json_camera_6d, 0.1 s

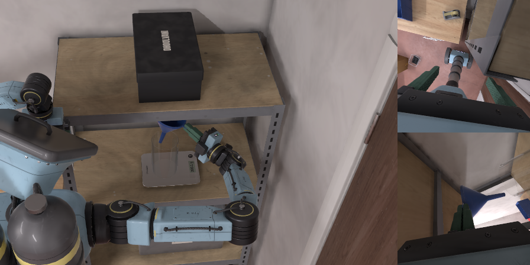R -36 -16 1715, -70 -61 36, -33 73 60, 1. L -447 30 1500, -5 69 72, 99 -6 13, 110. Camera 2558, 6 -70 -72
{"right": {"position": [-0.036, -0.016, 1.715], "rotation": [0.628, -0.302, 0.717, -0.331, 0.730, 0.598], "gripper": 0.001}, "left": {"position": [-0.447, 0.030, 1.500], "rotation": [-0.130, -0.717, 0.685, 0.990, -0.055, 0.130], "gripper": 0.110}}

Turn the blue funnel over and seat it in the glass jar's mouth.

{"right": {"position": [-0.037, -0.018, 1.738], "rotation": [0.667, -0.394, 0.632, -0.207, 0.717, 0.665], "gripper": 0.000}, "left": {"position": [-0.447, 0.030, 1.501], "rotation": [-0.130, -0.717, 0.685, 0.990, -0.055, 0.130], "gripper": 0.110}}
